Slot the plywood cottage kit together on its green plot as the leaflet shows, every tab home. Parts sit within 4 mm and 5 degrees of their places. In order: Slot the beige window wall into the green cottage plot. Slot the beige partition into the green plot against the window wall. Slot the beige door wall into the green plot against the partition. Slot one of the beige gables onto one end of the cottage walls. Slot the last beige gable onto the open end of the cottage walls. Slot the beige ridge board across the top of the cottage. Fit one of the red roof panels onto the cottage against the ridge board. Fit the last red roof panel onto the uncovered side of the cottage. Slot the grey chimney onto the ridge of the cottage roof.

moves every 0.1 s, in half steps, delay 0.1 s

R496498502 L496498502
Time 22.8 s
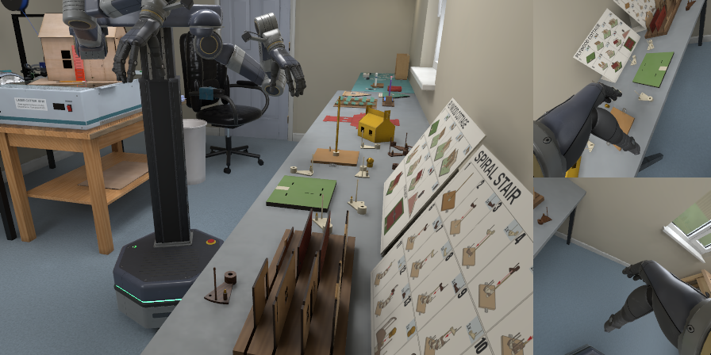C520 R424528514503600501449502414096t515488623i521606624m504606625r487607622l472604602e365488569 L515549587499600498440501580096t515512623i521394624m504394625r487393622l472396602e510551666

hold
Ri501500500r500489501l500498501
Ri502500500m501500500r500458494l502476507
Rm502500500r502436467l506446496
Rm502500500r503448447l507438468
Ri501500500r502476454l504461454
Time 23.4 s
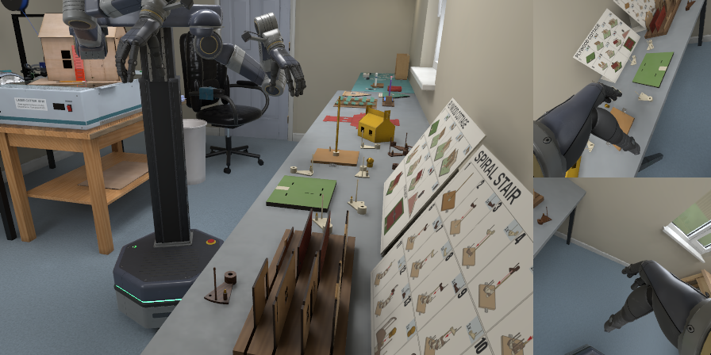C520 R424528514503600501449502414096t515488623i523605624m505606625r488552604l476565606e365488570 L515549587499600498440501580096t515512623i521394624m504394625r487393622l472396602e510551666

Rr501496475l502487462
Rr500500493l500501484
Rl501500495
Rr500500498
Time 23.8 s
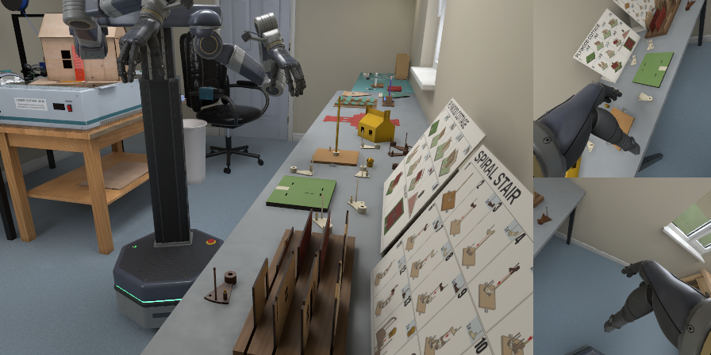C520 R424528514503600501449502414096t515488623i524605624m506606625r490540568l479539561e365488570 L515549587499600498440501580096t515512623i521394624m504394625r487393622l472396602e510551666

Rl500500498 Li501500500r500511501l500502501
Li502500500m501500500r500542494l502524507
Rl500500499 Lm502500500r502564467l506554496
Li502500500r503553448l507562468
Lr502524454l504539454
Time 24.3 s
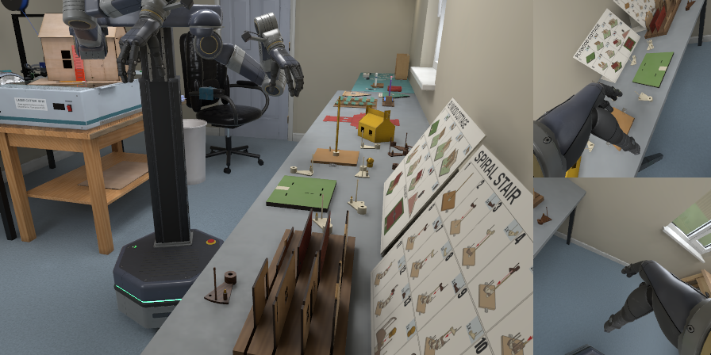C520 R424528514503600501449502414096t515488623i524605624m506606625r490540566l478539560e365488569 L515549587499600498440501580096t515512623i523395624m505394625r488448604l476435606e510551666

Lr501504475l502513462
Ll500499484
Lr500500497l501500495
R496500502 Lr500500498
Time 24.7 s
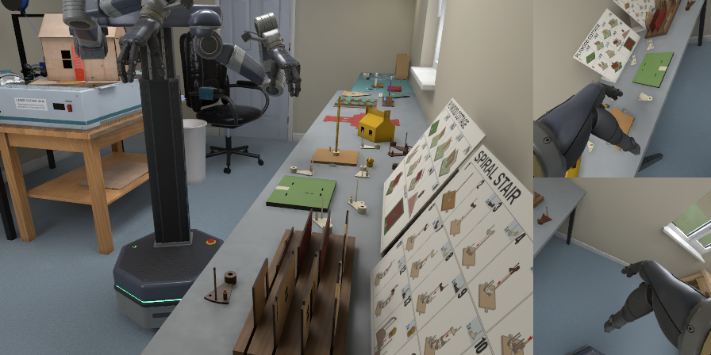C520 R424528514503600501449502414096t515488623i524605624m506606625r490540566l478539560e365488569 L515549587499600498440501580096t515512623i524395624m506394625r490460568l478461562e510551666

R497504499498502496500 Ll500500498
R497508495498504492500
R496514489498506488500 Ll500500499
R493522483498510483500e485504493
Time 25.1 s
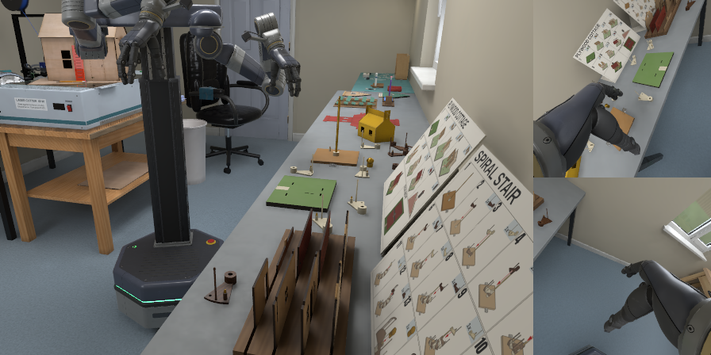C520 R424530513507600500448503415096t515488623i524605624m506606625r490540566l478539560e363489568 L515549587499600498440501580096t515512623i524395624m506394625r490460566l478461560e510551666

R493528479499514478500e479506491
R491530475499518473500e474512489
R491536475499520469500e466512489
R488540474500524463500e461512487
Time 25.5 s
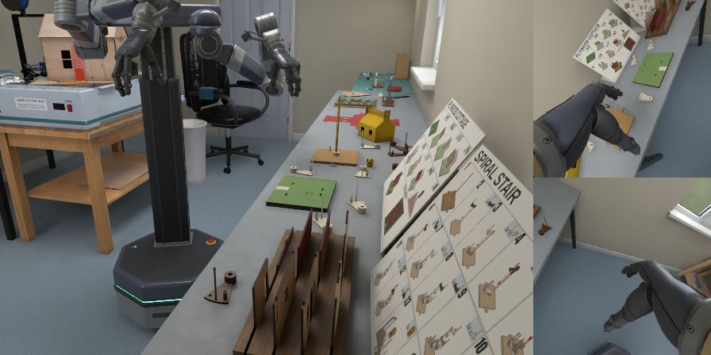C520 R424536507524597497439512421096t515488623i524605624m506606625r490540566l478539560e357491566 L515549587499600498440501580096t515512623i524395624m506394625r490460566l478461560e510551666

R486542474502528458500e453520485
R483546473505534454500e446522489
R478546473508538448500e444518490
R474546478510544444500e441518491
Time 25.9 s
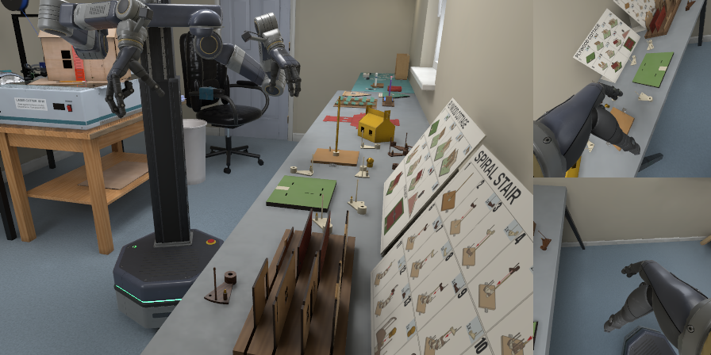C520 R422546500553584489431536438096t515488623i524605624m506606625r490540566l478539560e345494564 L515549587499600498440501580096t515512623i524395624m506394625r490460566l478461560e510551666

R469544481514550442500e432524496
R464542483520554437500e430528497 L499498503
R458538486524558432500e427524504
R450534488529564432500e423524510
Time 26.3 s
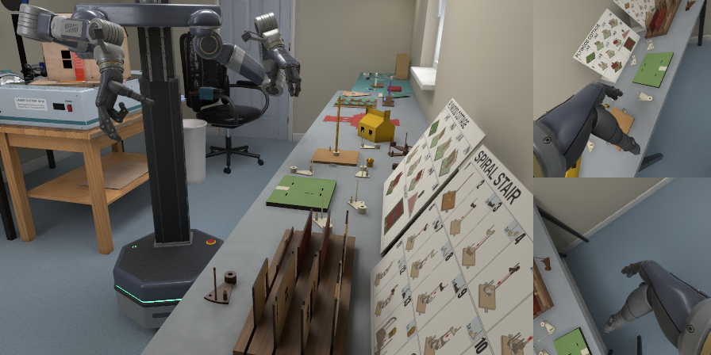C520 R417555495579554471439574472096t515488623i524605624m506606625r490540566l478539560e329499564 L516549587499600498440501580096t515512623i524395624m506394625r490460566l478461560e510551666

R445528491532568430500e424526514
R440524494537570425500e420528521
R433522498542572422500e420532525
R427514499543574420500e422528532
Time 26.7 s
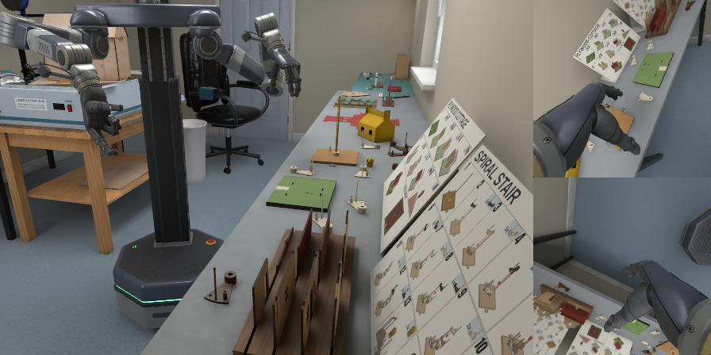C520 R404560492575521438486598516096t515488623i524605624m506606625r490540566l478539560e311505569 L516549587499600498440501580096t515512623i524395624m506394625r490460566l478461560e510551666

R420512503546576418500e424530537
R416510505548574417500e427532542
R413506509547574415500e432532546
R411504512547572415500e437532551
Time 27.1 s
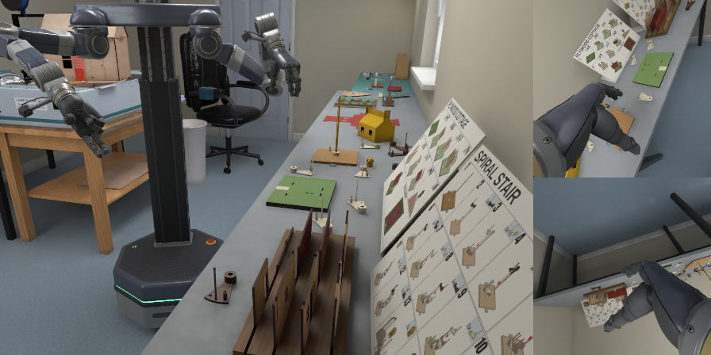C520 R385563491538511408560572534096t515488623i524605624m506606625r490540566l478539560e295510578 L515549587499600498440501580096t515512623i524395624m506394625r490460566l478461560e510551666

R410502515546570413500
R408502516543568412500
R409502518537564414500e450536559
R411500521534562416500e454532562
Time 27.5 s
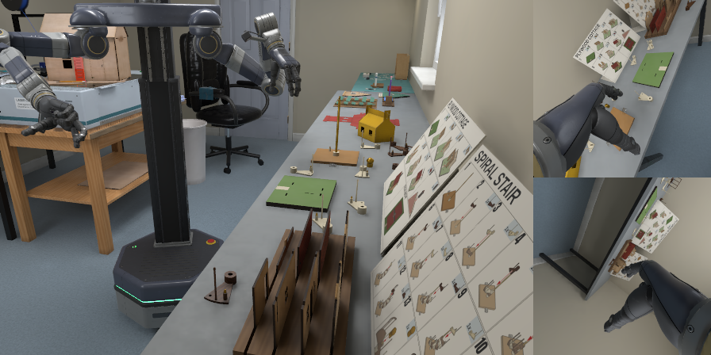C520 R363564494500532405600507502096t515488623i524605624m506606625r490540566l478539560e282516591 L515549587499600498440501580096t515512623i524395624m506394625r490460566l478461560e510551666

R413500525530558417500e464526556
R416502525526556422500e467522557
R420502528520552428500e472518554
R427502529515548432500e479516548
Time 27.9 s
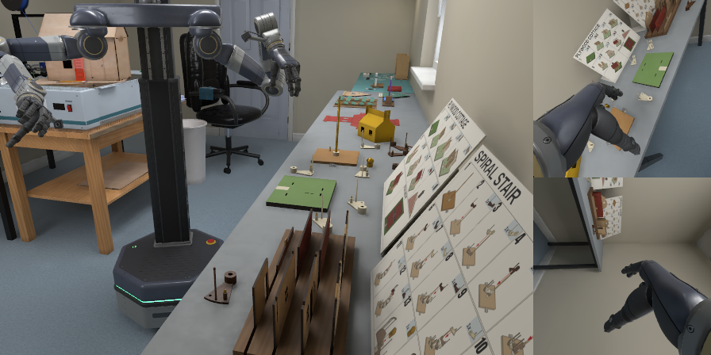C520 R344566500488556418576453456096t515488623i524605624m506606625r490540566l478539560e275521605 L515549587500600498440501580096t515512623i524395624m506394625r490460566l478461560e510551666

R432502530514544438500e483512544
R438502529510540444500e487512539
R446502527506534453500e490512535
R454502525505530459500e490510533
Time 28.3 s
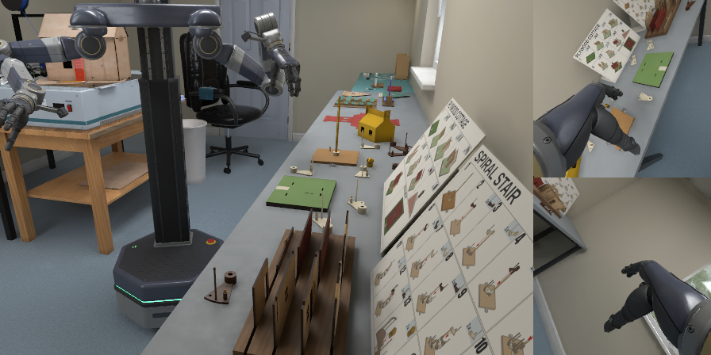C520 R329567507492568427530432434096t515488623i524605624m506606625r490540566l478539560e271524615 L515549587500600498440501580096t515512623i524395624m506394625r490460566l478461560e510551666

R462502523504526466500e495508523
R471500518502520474500e496506518
R478500514501514481500e498502513
R487500509501508490500
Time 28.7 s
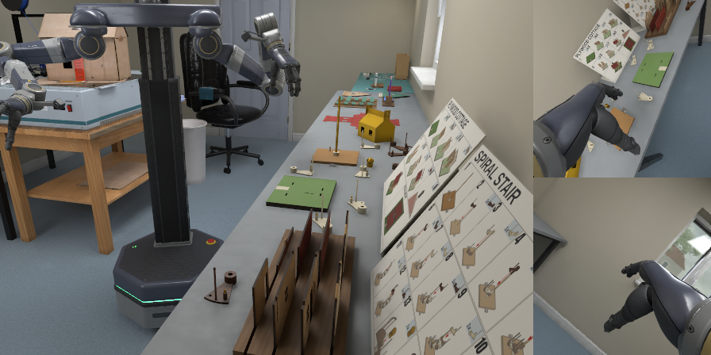C520 R322567512496571429501429429096t515488623i524605624m506606625r490540566l478539560e270526620 L515549587500600498440501580096t515512623i524395624m506394625r490460566l478461560e510551666

R496500505501504497500
hold
R500498500
R498498501
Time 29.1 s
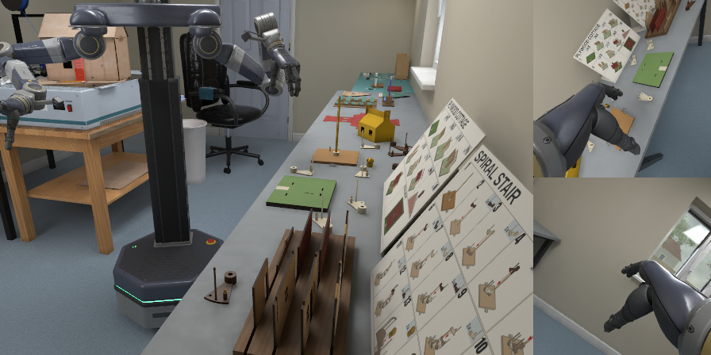C520 R321568512496571430496430429096t515488623i524605624m506606625r490540566l478539560e270526620 L515549587500600498440501580096t515512623i524395624m506394625r490460566l478461560e510551666

hold
hold
hold
R500498504
hold
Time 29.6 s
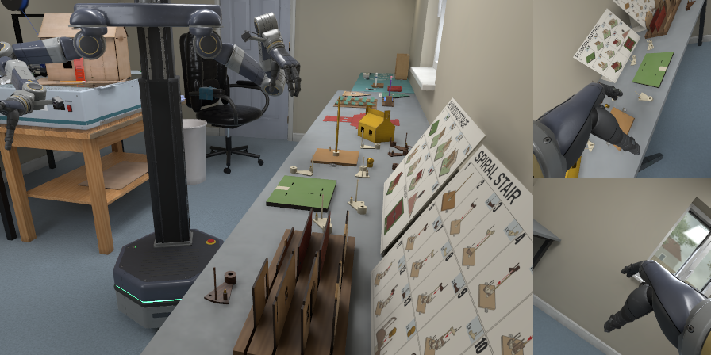C520 R321567512496571430497430429096t515488623i524605624m506606625r490540566l478539560e270526620 L515549587500600498440501580096t515512623i524395624m506394625r490460566l478461560e510551666

hold
hold
R507498501
R534496500497500499500
R573494501495500498500
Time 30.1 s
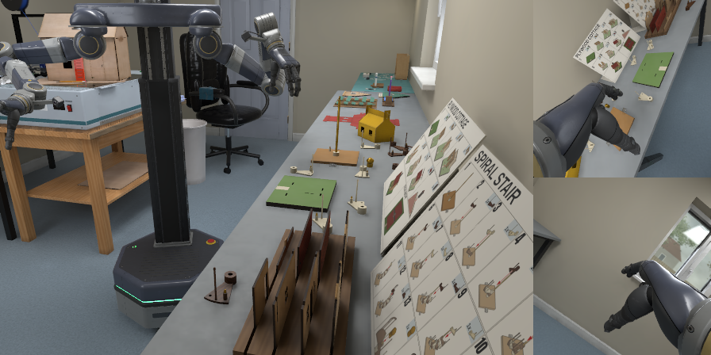C520 R322567512496571430496429429096t515488623i524605624m506606625r490540566l478539560e271527618 L515549587500600498440502580096t515512623i524395624m506394625r490460566l478461560e510551666

R601496506
R610500517
R595502523503500501500
R564502522
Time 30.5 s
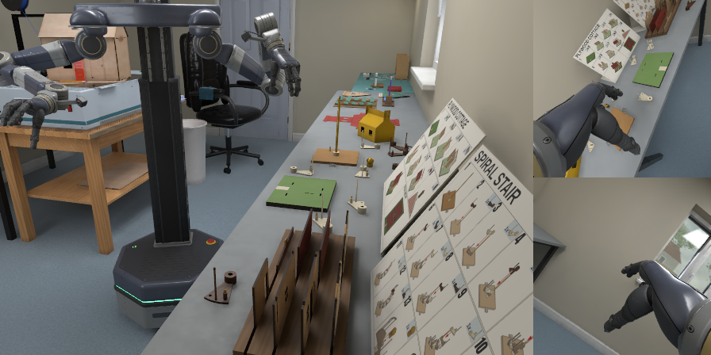C520 R344567514496570429496428430096t515488623i524605624m506606625r490540566l478539560e279537604 L515549587500600498440501580096t515512623i524395624m506394625r490460566l478461560e510551666

R528502514
R507500508502500499500
hold
hold
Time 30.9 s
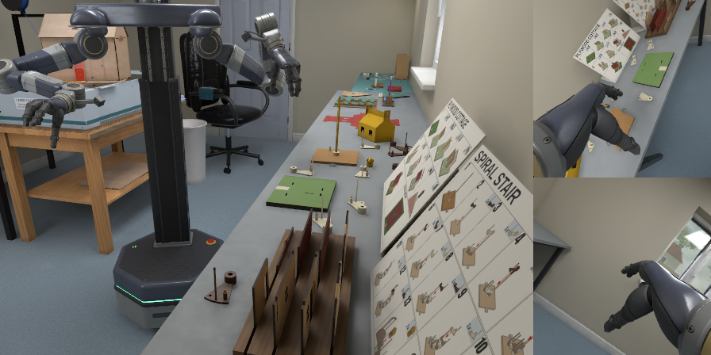C520 R350567517496571430496430429096t515488623i524605624m506606625r490540566l478539560e281539602 L515549587500600498440502580096t515512623i524395624m506394625r490460566l478461560e510551666

hold
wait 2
R497498499
hold
hold
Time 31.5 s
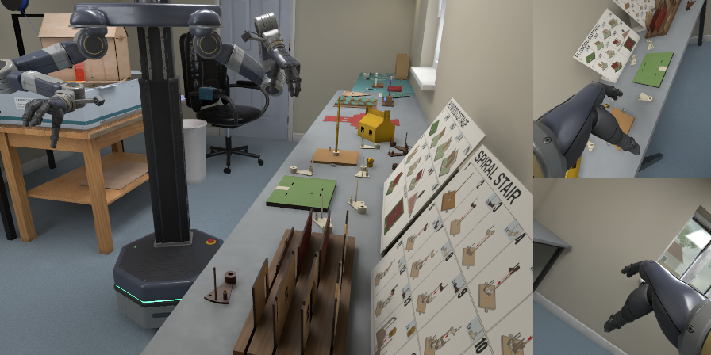C520 R350567516496571430496430429096t515488623i524605624m506606625r490540566l478539560e280539602 L515549587500600498440501580096t515512623i524395624m506394625r490460566l478461560e510551666

L501498502t500499500i500501500m500501500
L514490504t500491501i500512501m500509500
L532480508t500489501i500515501m500512500
L556468510t500485501i500513500m500512500
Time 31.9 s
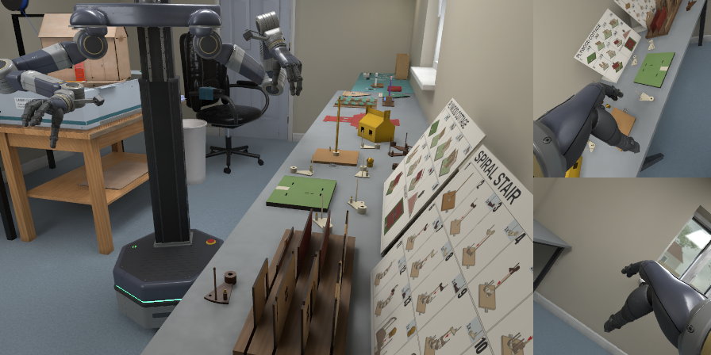C520 R350567516496571430496430429096t515488623i524605624m506606625r490540566l478539560e280539602 L519547588499600498440501580086t515505624i524405626m506401625r490460566l478461560e511550666

L570460512t500488500i500511500m500512500
L560464510t500487500i500512500m500512500
L541474507t500486500i500513500m500512500
L521486505t500487500i500512500m500512500
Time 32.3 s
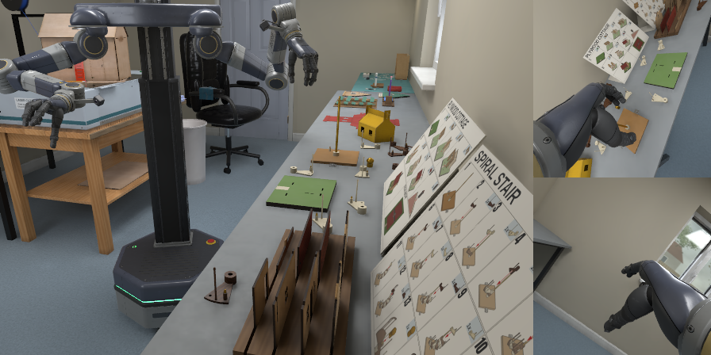C520 R350567516496571430496430429096t515488623i524605624m506606625r490540566l478539560e280539602 L532539589499600498440501580056t515489624i524420625m506416625r490460566l478461560e514544666

Lt500489500i500512500m500512500e503492505
Lt500491500i500512500m500512500
Lt500491500i500505500m501512500
Lt500491500i500505500m501505500
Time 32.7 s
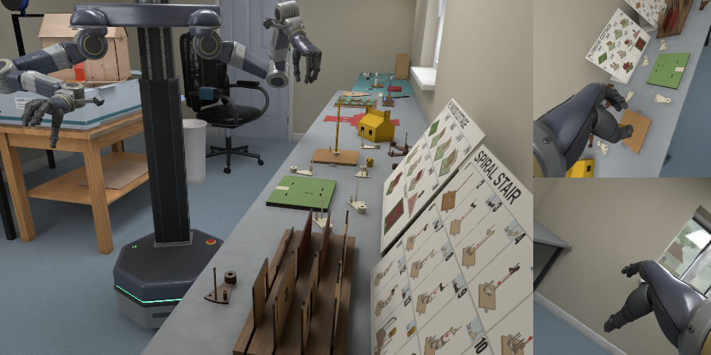C520 R350567516496571430496430429096t515488623i524605624m506606625r490540566l478539560e280539602 L533539589499600498440501580030t515477624i524433625m506431625r490460566l478461560e514543667

Lt500497500i500503500m500505500
Lt500496500m500503500
L497498504t500497499m500503499
Lt501488497i499506498m500506498r500499498l501500498
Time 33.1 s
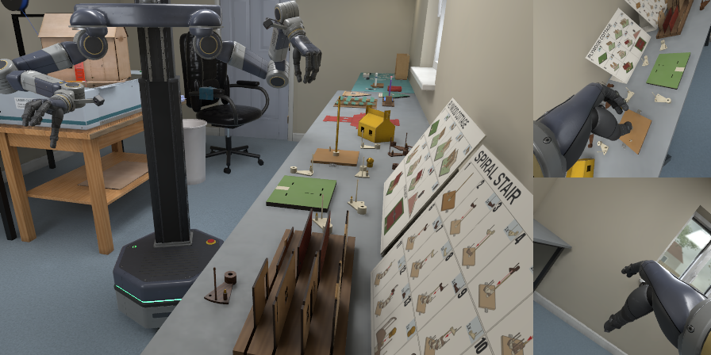C520 R350567516496571430496430429096t515488623i524605624m506606625r490540566l478539560e280539602 L533539589500600498440501580020t515471624i524436625m506436625r490460566l478461560e514543667

Lt500498499i500502499m500502499r500499500l501500500
Lt500493498i499504499m500504499r500500498l500500499
Lt499505502i500497501m500498501r500500501l500500501
B502499502
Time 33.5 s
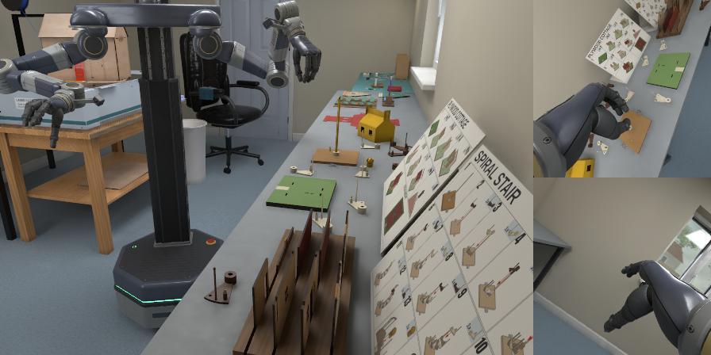C520 R350567516496571430496430429096t515488623i524605624m506606625r490540566l478539560e280539602 L533539589499600498440501580010t515465623i523440624m506439624r490460565l479461559e514543667

B506497508
B513493516
B521489524
B528486532
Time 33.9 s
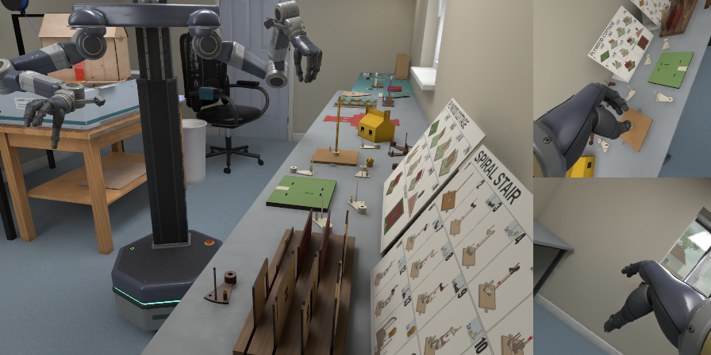C520 R355567509499571429499429429096t515488623i524605624m506606625r490540566l478539560e281539591 L534539591499600497437502577017t515470625i523437625m506437625r490460566l479461560e512543666

R495504496500500500500 B534483540
B539481547
L498500501 B545479553
B550477558
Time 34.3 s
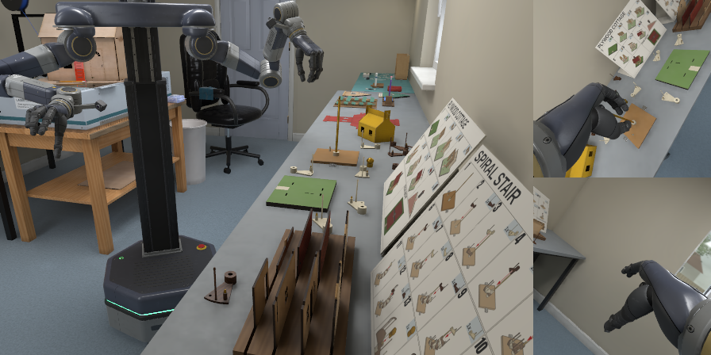C520 R371567487509571430510429430096t515488623i524605624m506606625r490540566l478539560e287539558 L537539593500600498426502568017t515470625i523437625m506437625r490460566l479461560e504543665

B554475563
B557473567
B560472570
B562472572
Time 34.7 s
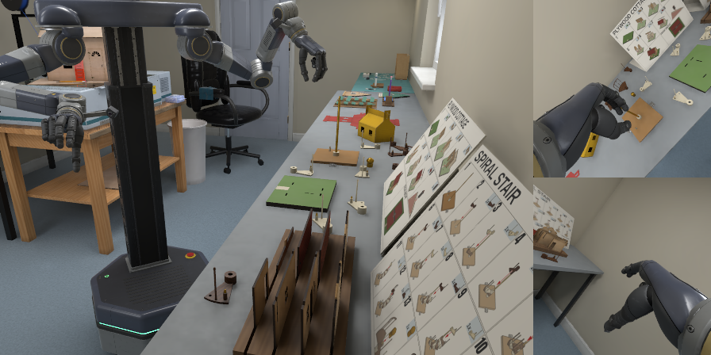C520 R400567459524571434524429433096t515488623i524605624m506606625r490540566l478539560e303539511 L540539597500600498414502551017t515470625i523437625m506437625r490460566l479461560e494543661

B563472573
B563471574
B562472573
B560473571
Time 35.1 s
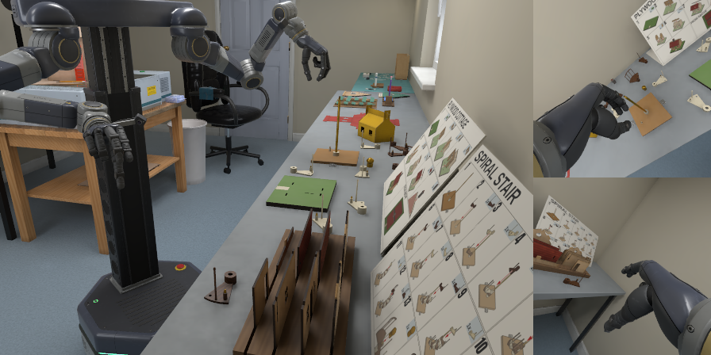C520 R438568436538571441538430440096t515488623i524605624m506606625r490540566l478539560e332539465 L544539602501600498405502530017t515470625i523437625m506437625r490460566l479461560e484543654

B558473568
B556474565
B552476561
R499498503 B547478556
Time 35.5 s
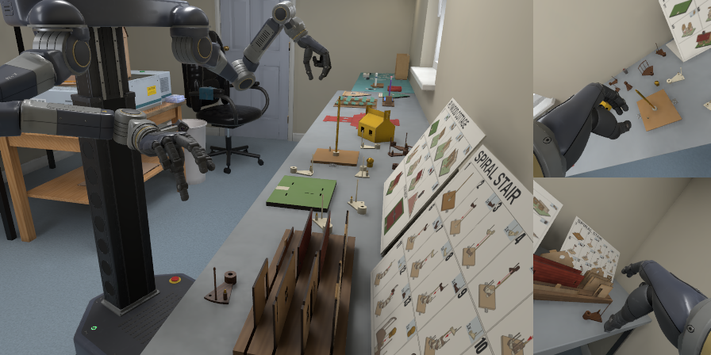C520 R476568423549571450550430449096t515488623i524605624m506606625r490540566l478539560e366539431 L545539607501600498401502510017t515470625i523437625m506437625r490460566l479461560e476543647

B541480549
B536482542
B530485536
B523488528
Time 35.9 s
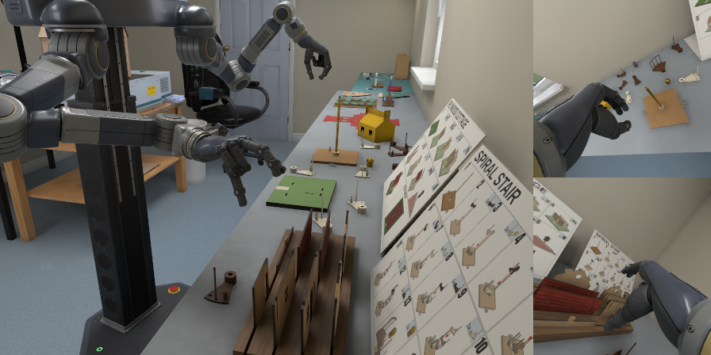C520 R502567420556571457556430457096t515488623i524605624m506606625r490540566l478539560e392539412 L546539611502600498400502497017t515470625i523437625m506437625r490460566l479461560e472543641

B516492520
B509495511
hold
hold
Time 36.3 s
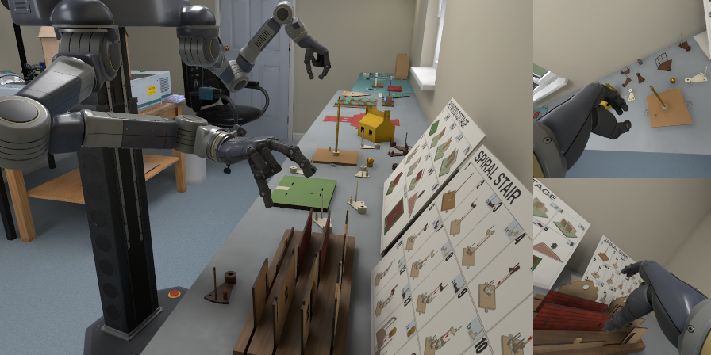C520 R510567419557571459558430459096t515488623i524605624m506606625r490540566l478539560e400539407 L546539613502600498400501493017t515470625i523437625m506437625r490460566l479461560e470543639

hold
hold
hold
hold
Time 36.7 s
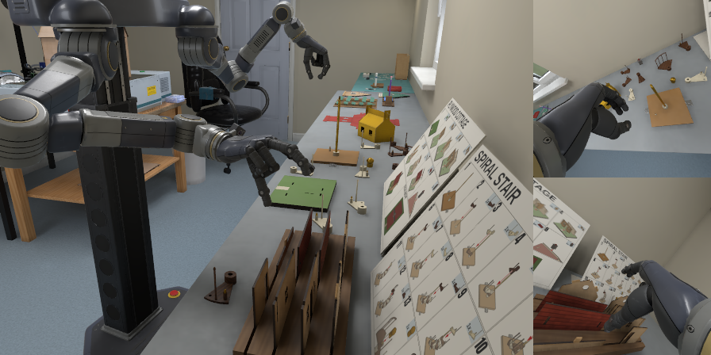C520 R510567420557571459558429459096t515488623i524605624m506606625r490540566l478539560e400539407 L546539613502600498400501493017t515470625i523437625m506437625r490460566l479461560e471543639

hold
hold
Re496510505
Re485542518
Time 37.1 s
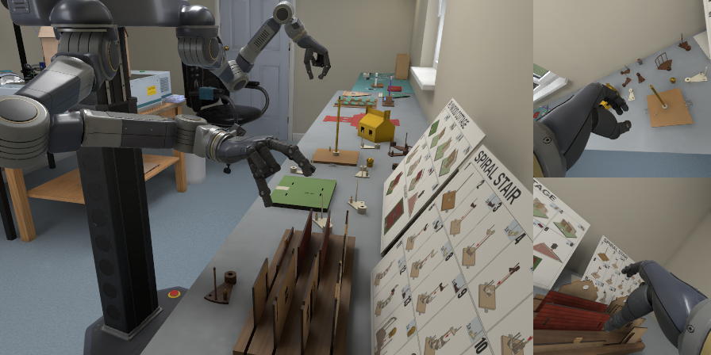C520 R510567420557571459558429459096t515488623i524605624m506606625r490540566l478539560e400540407 L546539613502600498400502493017t515470625i523437625m506437625r490460566l479461560e471543639

Re474570532
R498500501e471580543
Re475578550
Re480574554
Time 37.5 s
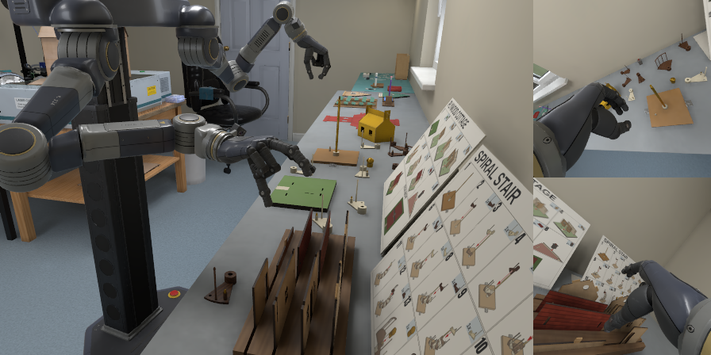C520 R510567420557571459558430459096t515488623i524605624m506606625r490540566l478539560e394556416 L546539613502600498400501493017t515470625i523437625m506437625r490460566l479461560e471543639

Re484570559
Re489568563
Re494564567
Re498558572
